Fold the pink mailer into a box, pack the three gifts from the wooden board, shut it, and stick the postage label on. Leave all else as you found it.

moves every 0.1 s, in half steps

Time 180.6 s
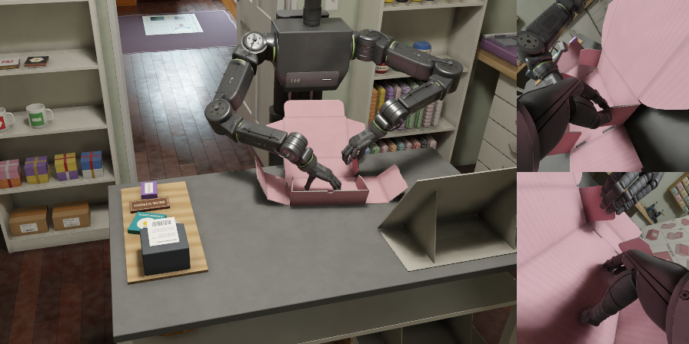C531 R555744617502600500600498506081t513493603i518589604m504590605r490590602l477588586e472697657 L586727643503599512599495514014t514465604i517454604m503421605r489421602l477421590e662670686

hold
hold
R500494500500504506500
R508478495500508506500
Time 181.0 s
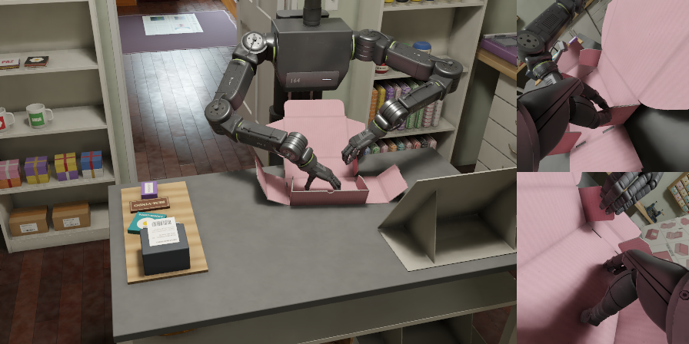C531 R555743616502600500600498505081t514493603i518589604m504586607r490590602l477588586e472697657 L586727643503599513599495514014t513464604i517454604m503421605r489421602l477422591e662670686

R528470496t500498501m500489501
R548468500t499497501m499502499
R563472507500502502500t499497500m499509498
R567478509m500510498
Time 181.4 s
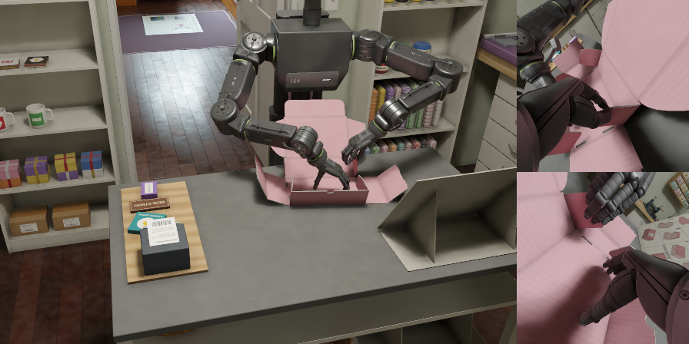C531 R563738616500600500600500503081t513490603i518589604m503585606r490590602l477588586e477696654 L586727643503599513599495514014t513464604i517454604m503421605r489421602l477422591e662670686

R559484507t500499500m500506499
R546492504
R538496503m500501500
R532498503
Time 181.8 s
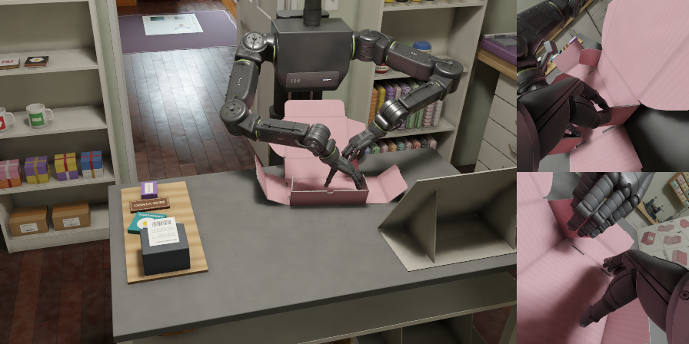C531 R571737616499600500600501502081t513489603i518589604m503589605r490590602l477588586e484695652 L586727643503599513599495514014t513464604i517454604m503421605r489421602l477422591e663670686

R522498504
R504500504
R464504501e470498502
R423510496e437500511 Le496494498
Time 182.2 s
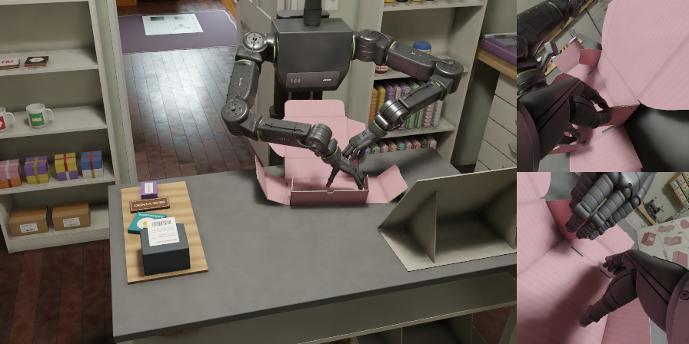C531 R570737617499600500600501502081t513489603i518589604m503589605r490590602l477588586e485695652 L586727643503599513599495514014t513464604i517454604m503421605r489421602l477422591e663670686

R399522494e423504520
R401534496
R432540500
R466536501
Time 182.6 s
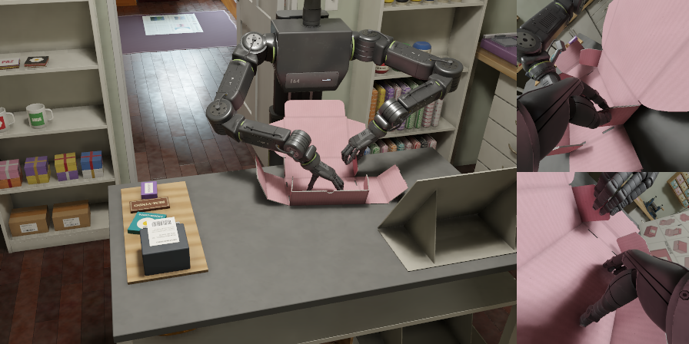C531 R556743616500600500600500502081t513489603i518589604m503589605r490590602l477588586e473696656 L585727643503599513599495514014t513464604i517454604m503421605r489421602l477422591e663669686

R490524501
hold
hold
hold
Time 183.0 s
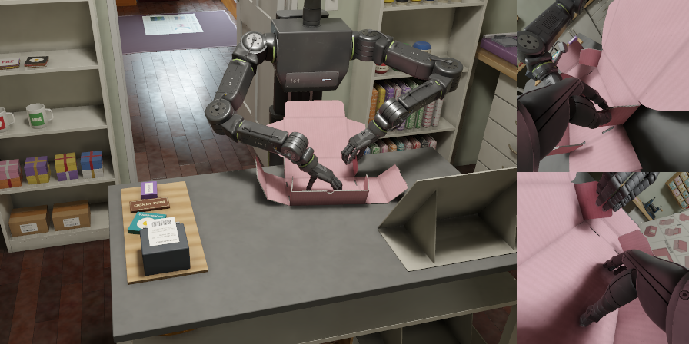C531 R555744616501600499600499502081t513489603i518589604m504591604r490590602l477588586e472697657 L585727643503599512599495514014t513464604i517454604m503421605r489421602l477422591e662669686

Rm499498502 L502502476514498501500
L504506452526494504500
Rm499497502 L505514437537492509500
L505520439537490515500
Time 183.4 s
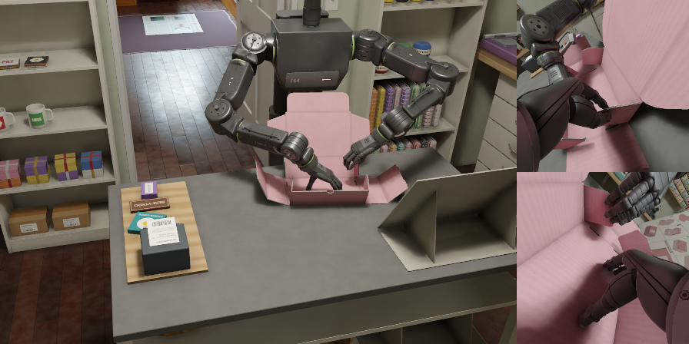C531 R555744616502600499600498502081t513489603i518589604m504591605r490590602l477588586e472697657 L586728636499596528599496516014t513464604i517454604m503421605r489421602l477422591e658671681

L506522451534488523500
L507522461528486528500
Rt499500500m499496502 L506518475520486526500
L505514484512486523500
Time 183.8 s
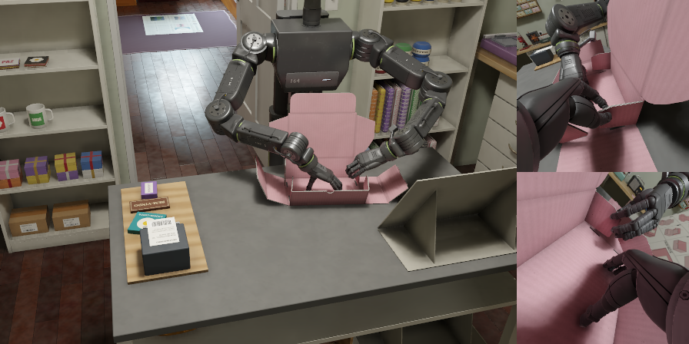C531 R555744616502600499600498502081t513489603i518589604m504591605r490590602l477588586e472697657 L586731630482588543597508524014t513464604i517454604m503421605r489421602l477422591e652678677

L503510490508486521500
Rm499496502 L505508490506486522500
Rt500501500 L507512487506484526500
L507514481504482528500
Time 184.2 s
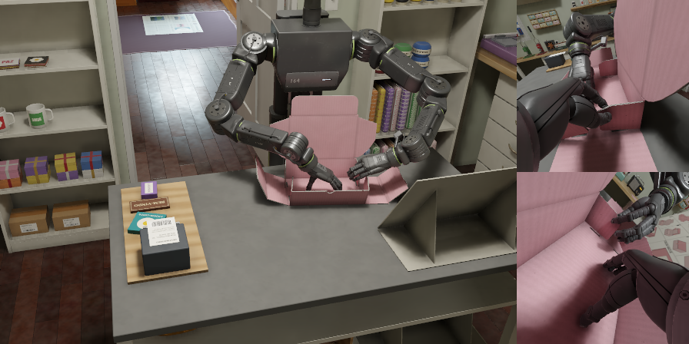C531 R555744616502600499600498502081t513489603i518589604m503591605r490590602l477588586e472697657 L587732628466583545592520533014t513464604i517454604m503421605r489421602l477422591e652683679

L505520484502486524500
Rm499495502 L503522488497492516500e492520503
Rm500495502 L500522496493500509500
L500524502488506501500t497497499i500511495l499497499
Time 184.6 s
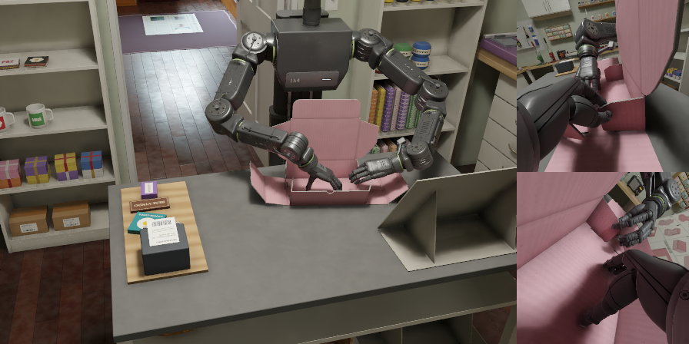C531 R555744616502600499600498502081t512490603i518589604m502591605r490590602l477588586e472697657 L587735626456580542589530536013t515462603i518452604m503421605r489421602l477422591e651687680

Rm501494502 L498528504486510497500t496496498l499496498
L498530506484512495500t495497497i499512495l499495498
Rm501494502 L497530510486514497500t496497497l499495498
Rm502494502 L497530510488514497500t497495497
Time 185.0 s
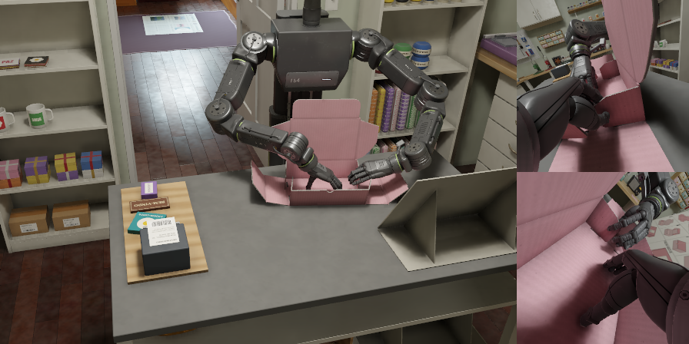C531 R555744616502600499600498502081t512490603i518589604m502591605r490590602l477588586e472697657 L587737627460585534591532527013t511462601i519453604m503421605r489421602l476417588e651688681

Rt500501500 L497528508492512499500t500491496l500499500
Rm502493502 L498528506496508498500
Rt501502500m502493502
Rt501502500
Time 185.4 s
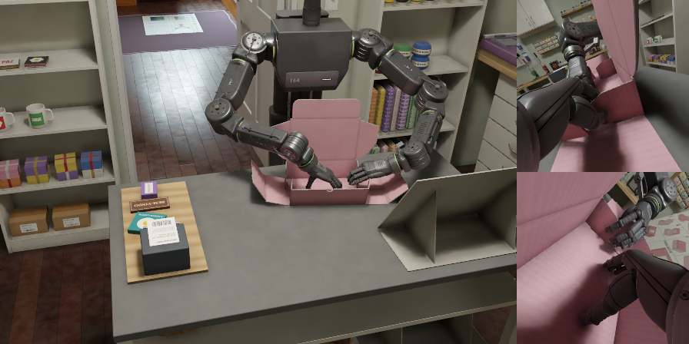C531 R555744616502600499600498502081t513491603i518589604m502591605r490590602l477588586e472697657 L587739627462587530592533522010t511458599i519450605m503421605r489421602l476417589e652688681

Rt500500501m503493502 L498520504
Rt500498500m503492502 L498520504508504499500
hold
Lt500503503
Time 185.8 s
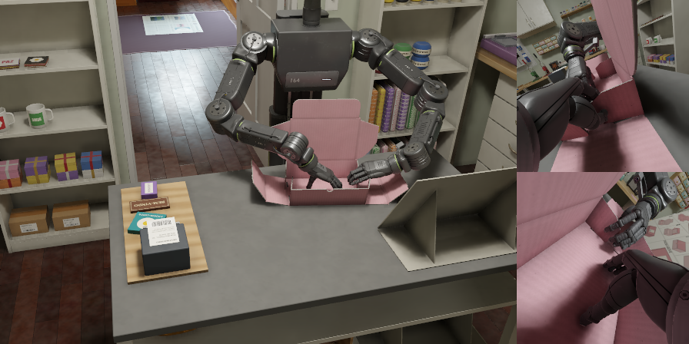C531 R555744616502600499600498502081t513490603i518589604m503591605r490590602l477588586e472697657 L587739627462587530592533521010t511458599i519450605m503421605r489421602l476417589e652689681

L496520504510504497500t501502502
Rm503492502 L496518502513506491500t502500502i499508497
L494516502519508486500t503498501
Rm503492502 L494514502525510482500t504496500
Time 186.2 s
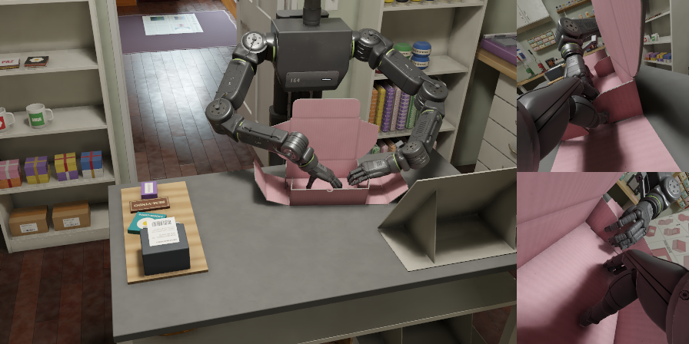C531 R555744616502600499600498502081t513490603i518589604m503590605r490590602l477588586e472697657 L587739628466588533594528520013t511461602i519451605m503421605r489421602l476417589e651688680

L494514504529512482500t505494499
L494516504525510486500t504495498
hold
Rm504491502
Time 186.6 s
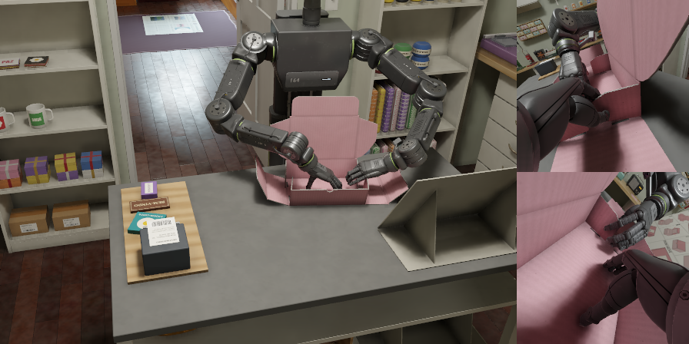C531 R555744616502600499600498502081t513490603i518589604m503591605r490590602l477588586e472697657 L586738628474589538596521518012t512460602i519450605m503421605r489421602l476417589e649685677

hold
L500522502516502499500
hold
hold
Rm504490502
hold
hold
hold
Rm504490501
hold
hold
Rm502491502
hold
hold
Rm501492502
hold
hold
hold
Rm501493502
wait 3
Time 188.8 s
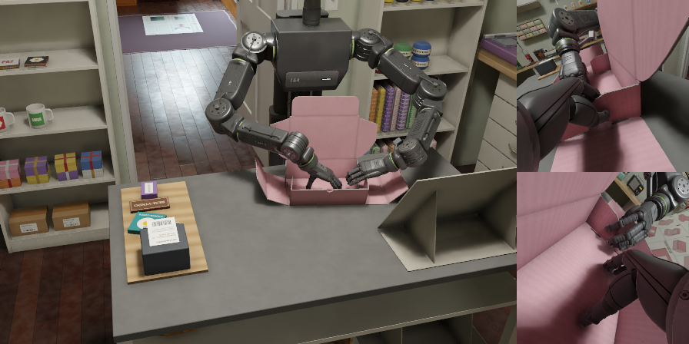C531 R555743616502600499600498502081t513489603i518589604m504589605r490590602l477588586e472697657 L587738628474589538596520518012t512460602i519450605m503421605r489421602l476417589e649685677

Rm500493502
hold
hold
hold
hold
Rm500494502
hold
hold
hold
Rm500494501
hold
hold
Rm501495501
hold
hold
hold
hold
hold
Rm500495502
hold
hold
hold
hold
hold
hold
hold
hold
hold
Rm500496502
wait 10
Rm500496501
hold
Lt502501500
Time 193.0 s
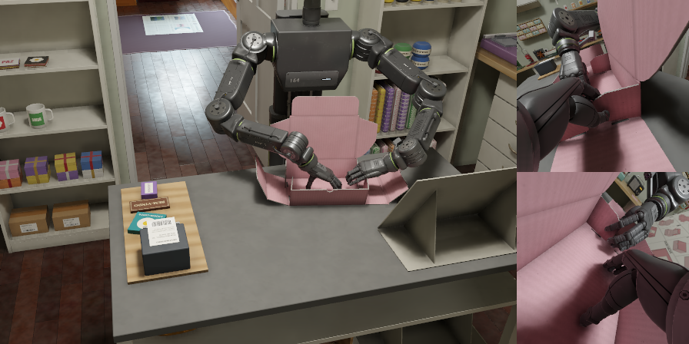C531 R555744616502600499600498502081t513489603i518589604m503590605r490590602l477588586e472697657 L586738628474589538596520518012t512460602i519450605m503421605r489421602l476417589e649685677

L500522504t502503501
L499522508t502504501i499505498
L499522510t503503501
L499522512514502499500t502501500
